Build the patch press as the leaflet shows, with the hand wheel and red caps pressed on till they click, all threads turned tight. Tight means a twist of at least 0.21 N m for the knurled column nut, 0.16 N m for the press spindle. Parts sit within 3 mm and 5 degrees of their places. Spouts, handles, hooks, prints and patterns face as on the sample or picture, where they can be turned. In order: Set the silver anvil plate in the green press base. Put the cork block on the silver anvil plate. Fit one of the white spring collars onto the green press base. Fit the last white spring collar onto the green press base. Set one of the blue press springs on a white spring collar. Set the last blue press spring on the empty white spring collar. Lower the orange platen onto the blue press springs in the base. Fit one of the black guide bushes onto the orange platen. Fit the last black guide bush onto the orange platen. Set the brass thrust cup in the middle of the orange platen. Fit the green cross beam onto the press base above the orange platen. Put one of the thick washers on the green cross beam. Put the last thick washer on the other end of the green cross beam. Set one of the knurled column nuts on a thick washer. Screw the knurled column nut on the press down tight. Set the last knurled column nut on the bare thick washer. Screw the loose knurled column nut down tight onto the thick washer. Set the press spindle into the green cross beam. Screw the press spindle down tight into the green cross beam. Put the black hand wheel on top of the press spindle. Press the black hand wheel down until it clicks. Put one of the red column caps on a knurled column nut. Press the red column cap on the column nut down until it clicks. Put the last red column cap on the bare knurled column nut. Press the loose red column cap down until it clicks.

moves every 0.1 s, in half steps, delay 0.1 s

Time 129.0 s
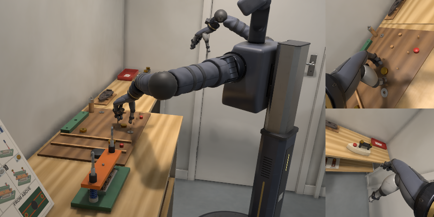C519 R562583762500600500424500565096t515488623i521606624m504606625r487607622l472604602e653570747 L466641614500600499582500443043t514483624i524424626m506424625r490460566l479461559e503574523

L495524503
L497524500
L499520501
L500514500
L500506500
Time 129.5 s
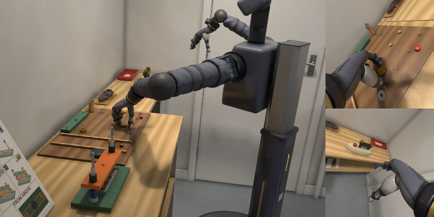C519 R562583762500600500424500565096t515488623i521606624m504606625r487607622l472604602e653570747 L465646614500600501582500443043t514483624i524424626m506424625r490460566l479461559e503575524

hold
Lt501499500
hold
Lt501495500i500505500m500504500
Li500506500m500505500
Lt500495500i500506500m500505500
Lt500495500i500506500m500505500
Li500506500m500505500
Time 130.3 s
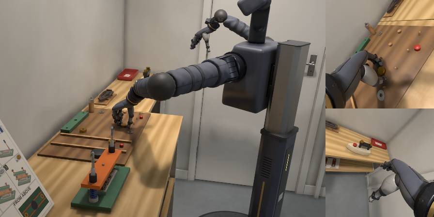C519 R562583762500600500424500565096t515488623i521606624m504606625r487607622l472604602e653570747 L466647614500600501582500443034t515478625i524430626m506429625r490460566l479461559e502576524

Lt500495500i500506500m500505500
Lt500495500i500506500m500505500
Lt500495500i500506500m500505500
Lt500499500i500502500m500505500
Lt500495499i499503499m500501499
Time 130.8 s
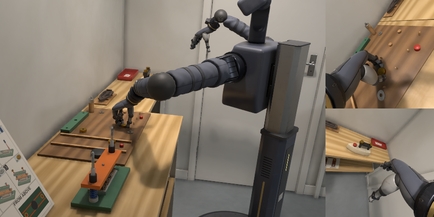C519 R562583762500600500424500565096t515488623i521606624m504606625r487607622l472604602e653570747 L466646614500600501582500443023t515475625i524438626m506436626r490460566l479461559e502576524

Lt500490497i499504498m500502498r500500498l500499499
L500502500t501486497i499506498m500504498r500500497l501500497
L500500500t501487497
L500488500i499507498m499506498r500500497l501500497
L498474496500498500500r500500497l501500497
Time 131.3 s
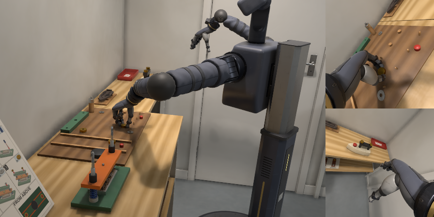C519 R562583762500600500424500565096t515488623i521606624m504606625r487607622l472604602e653570747 L466646614500600501582500443021t515473624i524438626m507436625r490460563l479461557e503575524

L497456476500494500500
L499444453500488500500r500500497l500500498
L498438428500482500500
L497436411500478500500e573470442
L495440404500476500500t502488497r500499498l500499498
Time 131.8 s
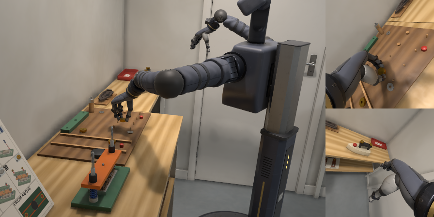C519 R562583762500600500424500565096t515488623i521606624m504606625r487607622l472604602e653570747 L465633603500600501588500452021t515473624i524438626m506436625r490460559l479461553e515569513

L495444401500476500500
L495448398499476499500
L495450398500476500500t501488497r499499499l500499499
L495452398500474500500e581484473
L496454397500474500500e575492479
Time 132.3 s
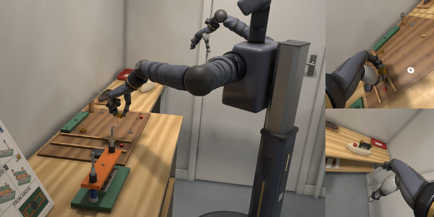C519 R562583762500600500424500565096t515488623i521606624m504606625r487607622l472604602e653570747 L463619576500600501596501473021t515473624i524438626m506436625r490459557l479460551e537562503

L496456394499474499500r500499499l500499499
L496458394500474500500
L496462394500474500500
L496464394500474500500
L496466391499474499500e544498496
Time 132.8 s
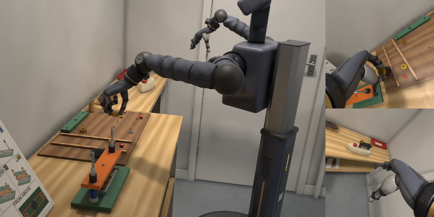C519 R562583762500600500424500565096t515488623i521606624m504606625r487607622l472604602e653570747 L462607547500600501600501497021t515473624i524438626m506436625r490458556l478458551e555560500

L497470390499472499500
L497474390499472501500
L497480390499472501500
L495486388500472500500
L497498387499472499500
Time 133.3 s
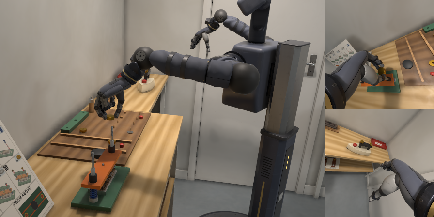C519 R562583762500600500424500565096t515488623i521606624m504606625r487607622l472604602e653570747 L461601517499600501597501522021t515473624i524438626m506436625r490458556l478458550e563559500

L497518393499474499500e506506500
L498540404499476501500e504514498
L498564434499484501500e503522497
L500582465499492501500
L501582487500496500500
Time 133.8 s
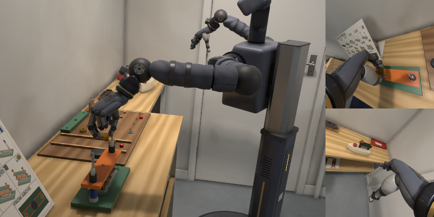C519 R562583762500600500424500565096t515488623i521606624m504606625r487607622l472604602e653570747 L461611494499600501591500541021t515473624i524438626m506436625r490458556l478458550e564563499

L500570497
L500550503
L500530503
hold
L500502500
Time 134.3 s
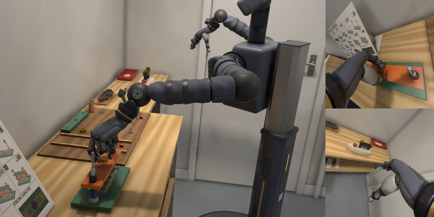C519 R562583762500600500424500565096t515488623i521606624m504606625r487607622l472604602e653570747 L461625493499600501591500542021t515473624i524438626m506436625r490458556l478458550e563565499

hold
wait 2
L499502501497500500500
L497504503494500500500
L497506503493500502500
L497508503
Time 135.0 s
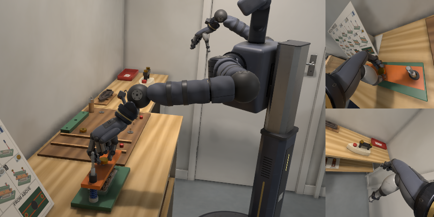C519 R562583762500600500424500565096t515488623i521606624m504606625r487607622l472604602e653570747 L460626493499600498591502542021t515473624i524438626m506436625r490458556l478458550e562565499

L499510501497500500500
L500510500
L501510499
L500508500
L500504500
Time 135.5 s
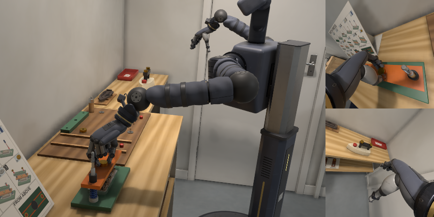C519 R562583762500600500424500565096t515488623i521606624m504606625r487607622l472604602e653570747 L460628493499600496591503542021t515473624i524438626m506436625r490458556l478458550e562565499

hold
hold
Lt500494499i499504499m500503499
L500502500t500499500i500500501m500501500
Lt500502500i500498500m500498500
L501500499t500503500i500497500m500497500
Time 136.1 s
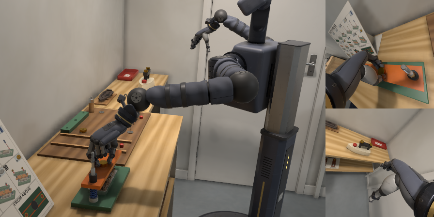C519 R562583762500600500424500565096t515488623i521606624m504606625r487607622l472604602e653570747 L460628493499600497591503542022t515473625i524437626m506435626r490458556l478458550e562565499

L501490499t500504500i500496499m500496500
L500476500t500508500i500490500m500493500r500501502l500501501
L501448501t500515500i500483500m500485500r500503503l501502505e507490501
L501424501t501511500r500501506l500501504e507488501
L498410509500502500500r500501504l501502504
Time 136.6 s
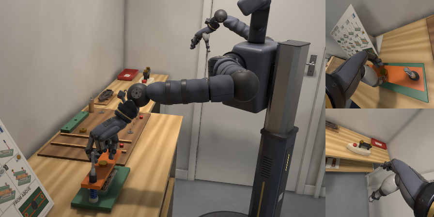C519 R562583762500600500424500565096t515488623i521606624m504606625r487607622l472604602e653570747 L460621493499600496591503542047t514485625i524423626m506423626r490460559l478460553e563563499

L491408522500504500500r500500503l501501504
L480422552500508500500r500500502l501501504
L469444580501510499500r500500502l500499503
L461470594501512499500m501500500r500500502l500500502
L460488601501514499500r500500502l500500501
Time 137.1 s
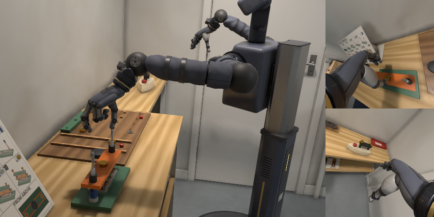C519 R562583762500600500424500565096t515488623i521606624m504606625r487607622l472604602e653570747 L456602503498600497593503538056t515489624i524418626m506418626r490460563l479461558e559558500

L460500601500516500500r500500502
L462508603501516501500
L462514603503514500500e434516511
L460518601501514499500
L460522601500514500500
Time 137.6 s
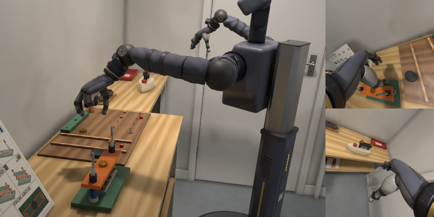C519 R562583762500600500424500565096t515488623i521606624m504606625r487607622l472604602e653570747 L445602534499600498597502524056t515489624i524418626m507418626r490460566l479461559e539560503

L460528601500514500500
L461528600501514501500
L461530600503514500500
L463532598501514499500
L463536598500514500500
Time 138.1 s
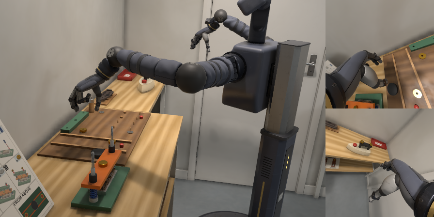C519 R562583762500600500424500565096t515488623i521606624m504606625r487607622l472604602e653570747 L434610561499600499599501511056t515489624i524418626m507418626r490460566l479461559e518565512

L461538597501514501500
L461538597501514501500
L463540595500514500500
L465542595500514500500
L464544594500514500500
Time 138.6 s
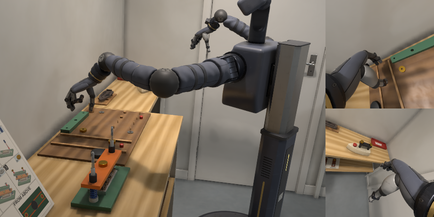C519 R562583762500600500424500565096t515488623i521606624m504606625r487607622l472604602e653570747 L424620587500600499600500497056t515489624i524418626m507418626r490460566l479461559e500575527

L465546592501512501500e448534569
L465550590501512501500e457526566
L468550584501512501500e462526566
L474546568500510500500e472528558
L483542549500506500500
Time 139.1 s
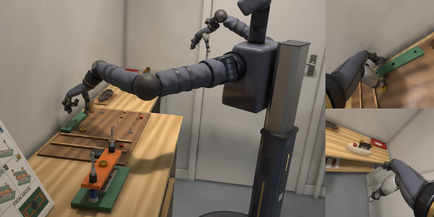C519 R562583762500600500424500565096t515488623i521606624m504606625r487607622l472604602e653570747 L415633611500600500599500486056t515489624i524418626m507418626r490460566l479461559e488583545

L490532529501504501500
L495522512
L499510504
L499502501500500500500
L500500500
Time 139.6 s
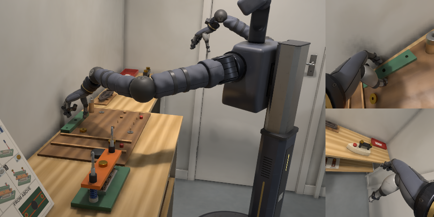C519 R562583762500600500424500565096t515488623i521606624m504606625r487607622l472604602e653570747 L413640617500600500599500483056t515489624i524418626m507418626r490460566l479461559e487586549

hold
hold
L497506500
L493516502500502500500
L495524503
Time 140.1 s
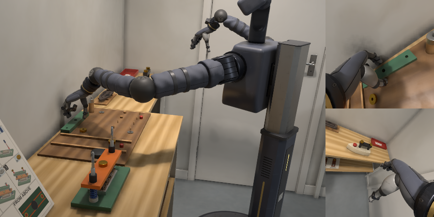C519 R562583762500600500424500565096t515488623i521606624m504606625r487607622l472604602e653570747 L412641617500600500599500483056t515489624i524418626m507418626r490460566l479461559e487586549

L499526501
L500522500
L497514500
hold
L500502500m499499500
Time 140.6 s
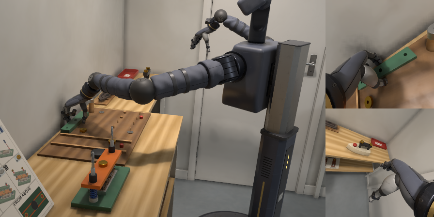C519 R562583762500600500424500565096t515488623i521606624m504606625r487607622l472604602e653570747 L412646617500600500598500482055t515489624i524418626m507419626r490460566l479461559e487588550

hold
hold
Lt500496500i499504500m500504500
Lt500495500i499505500m500505500
Lt500495500m500505500
L500500500t500496500i500506500m500505500
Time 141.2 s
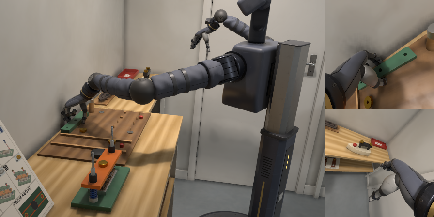C519 R562583762500600500424500565096t515488623i521606624m504606625r487607622l472604602e653570747 L411646617500600500598500482048t515485624i523422626m506423626r490460566l479461559e487588550

Lt500496500i500507500m500505500
Lt499496500m500505500
Lt499496500i500502500m500502500
Lt500496500m500500499
Lt501493499i500506499m500504499
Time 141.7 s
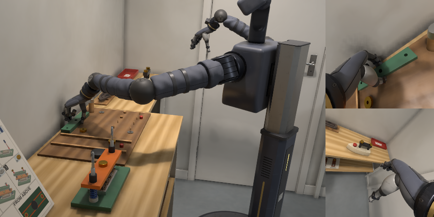C519 R562583762500600500424500565096t515488623i521606624m504606625r487607622l472604602e653570747 L411646617500600500598500482037t515480625i524428626m506427625r490460566l479461559e487588550

Lt502481496i499513497m500511497r500499498l500499498
Lt503470491i498519495m500516495r500500497l501500497
Lt503467489i498519494m500516494l501499497
L500498500t503465488i498520494m499517494r500500497l501499498
L500488500t503466488r500500497l501500498
L503474497l500500498
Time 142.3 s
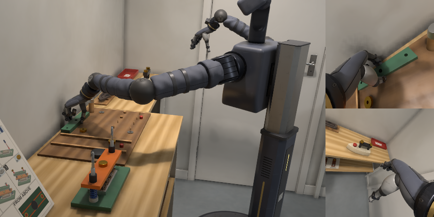C519 R562583762500600500424500565096t515488623i521606624m504606625r487607622l472604602e653570747 L412646617500600500598500482034t515479625i524430626m506430625r490460562l479460556e487588550

L508450483r500500497l500500498
L514434464
L524426441r500499497l500499498
L533432425
L535442413
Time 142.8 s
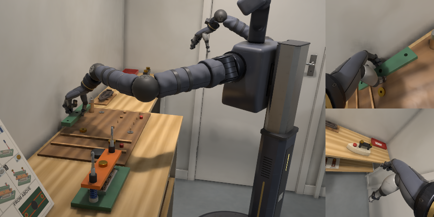C519 R562583762500600500424500565096t515488623i521606624m504606625r487607622l472604602e653570747 L416631605499600500598500482034t515479624i524430626m506430625r490459558l479459553e492581538

L536450409r500499499l500499498
L538452407
L539454409501498499500
L540458407r499499499
L539460406
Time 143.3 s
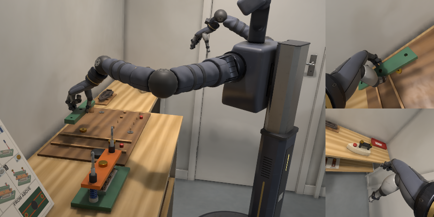C519 R562583762500600500424500565096t515488623i521606624m504606625r487607622l472604602e653570747 L425620583500600500599500483034t515479624i524430626m506430625r490458557l478458551e504572522

L537462405e571468448
L537466405
L540466404
L540468404
L540468404
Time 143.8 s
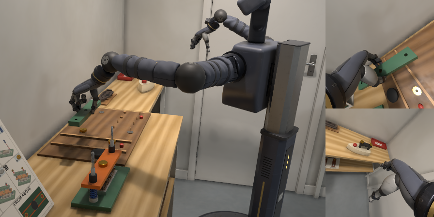C519 R562583762500600500424500565096t515488623i521606624m504606625r487607622l472604602e653570747 L436611555500600501599500483034t515479624i524430626m506430625r490458556l478458551e528561507

L539470403
L540470402
L540472402e567500482
L539474403
L539478403
